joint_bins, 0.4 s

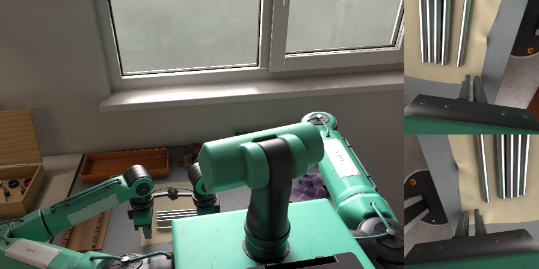R joints 97 9 -99 113 93 -80 18, 403 65 26, 0 0 -100, 100 -8 0, 12. L joints 72 59 -72 132 84 -97 -24, 424 245 27, 0 0 -100, -100 9 0, 8. Torso joints 474. Base. Camera -327 146 829, 85 -10 -52, -14 -99 -4

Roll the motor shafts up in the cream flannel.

126 128 127 126 126 129 126 106 126 128 127 126 126 130 126 107 128 128 128 128
